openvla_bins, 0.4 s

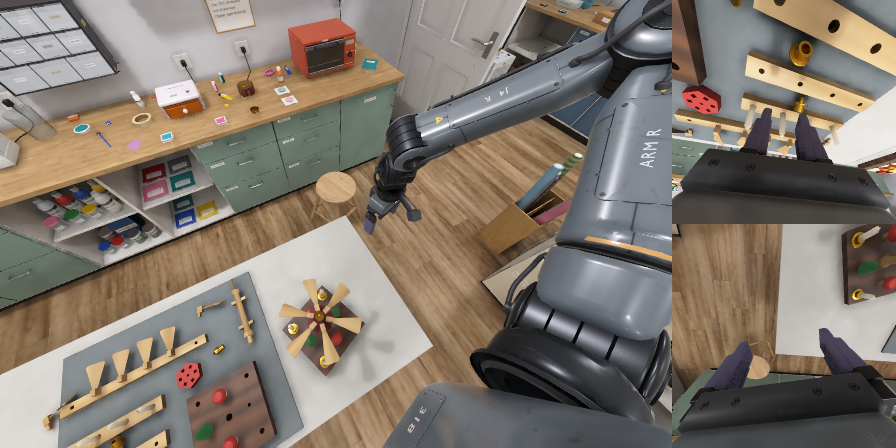R 132 -15 664, 0 51 86, -72 60 -35, 94. L -535 569 531, -28 24 93, -77 52 -37, 35. Base. Camera 861, 0 -51 -86

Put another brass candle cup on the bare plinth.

128 128 128 128 128 128 255 85 123 132 112 162 144 95 128 128 128
